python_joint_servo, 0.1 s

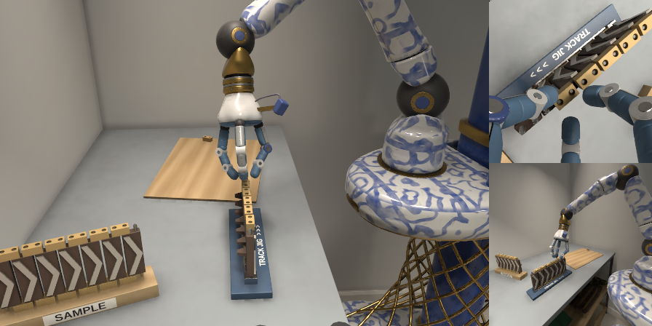R joints 34 26 44 105 8 51 -13, 505 109 996, 4 41 -91, 97 21 14, 27, tips 0 -22 147, 19 11 147, -19 11 147. Torso joints 519. Base. Camera 678 843 1375, -21 -88 -43, -97 24 -1
arm.servo_j([0.591, 0.446, 0.762, 1.839, 0.146, 0.883, -0.227])
arm.gripper.move(0.027)
arm.move_thumb(0.000, -0.022, 0.147)
arm.move_index(0.019, 0.011, 0.147)
arm.move_middle(-0.019, 0.011, 0.147)
torso.move(0.519)
base.move(0.000, 0.000, 0.000)

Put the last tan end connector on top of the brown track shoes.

arm.servo_j([0.622, 0.375, 0.688, 1.849, 0.146, 0.919, -0.114])
arm.gripper.move(0.028)
arm.move_thumb(0.000, -0.021, 0.147)
arm.move_index(0.018, 0.010, 0.147)
